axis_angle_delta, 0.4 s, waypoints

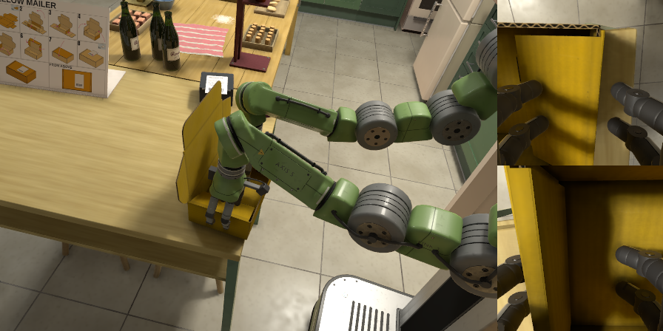R 591 -94 798, 1 -2 -100, -2 100 -2, 63, tips 18 -40 147, 18 39 146, -18 42 147, -18 -40 147. L 576 117 848, 5 0 -100, -1 100 0, 60, tips 18 35 147, 18 -42 147, -18 -38 147, -18 35 146. Base. Camera 401 627 1538, 18 -69 -70, -94 -33 9

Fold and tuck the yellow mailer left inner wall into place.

right position: -0.5 -0.2 -2.1; rotation: -0.93 0.34 -0.16 2.8; gripper: 8.1; thumb: 0.0 0.0 0.0; index: 0.0 1.6 0.2; middle: 0.0 -0.4 0.1; ring: 0.0 0.0 0.0
left position: 0.2 -0.1 -0.4; rotation: 0.82 -0.57 0.02 0.6; gripper: 5.5; thumb: 0.0 -0.4 0.0; index: 0.0 0.3 0.0; middle: 0.0 0.5 0.0; ring: 0.0 -0.4 0.0
base: 0.0 0.0 0.0
